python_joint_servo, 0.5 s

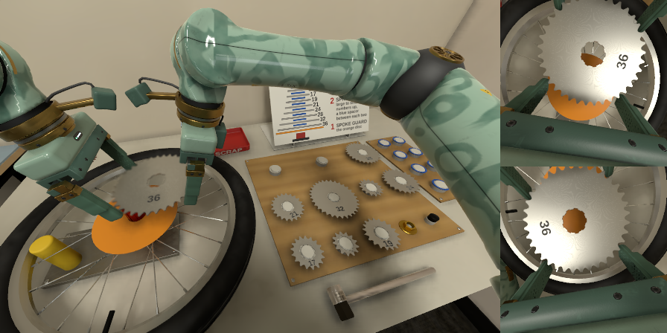R joints 116 18 -85 99 134 -94 20, 475 30 188, -1 31 -95, 100 0 -1, 108. L joints 137 47 -110 113 144 -85 -5, 475 151 188, 1 -28 -96, -100 0 -1, 108. Torso joints 210. Base. Head -14 43. Camera 205 -20 442, 71 -18 -68, -25 -97 0
right.servo_j([2.027, 0.321, -1.486, 1.727, 2.335, -1.648, 0.351])
right.gripper.move(0.108)
left.servo_j([2.385, 0.815, -1.920, 1.967, 2.513, -1.480, -0.095])
left.gripper.move(0.108)
torso.move(0.210)
base.move(0.000, 0.000, 0.000)
head.move(-0.248, 0.751)

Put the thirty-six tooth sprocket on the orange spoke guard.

right.servo_j([2.009, 0.130, -1.493, 1.586, 2.272, -1.598, 0.367])
right.gripper.move(0.106)
left.servo_j([2.366, 0.988, -1.926, 1.985, 2.522, -1.562, -0.192])
left.gripper.move(0.106)
